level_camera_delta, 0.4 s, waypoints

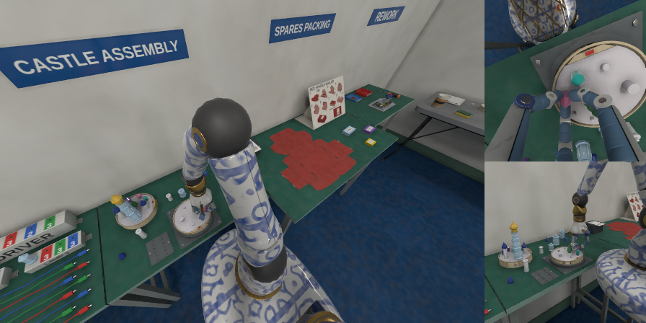R -168 680 340, 0 100 0, -96 0 27, 10, tips 0 -12 144, 11 7 145, -12 7 144. Base. Camera 740, 0 73 68, 100 0 0

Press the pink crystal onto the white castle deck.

R500516500500500500532t500534473i459476457m540477458 B500500500
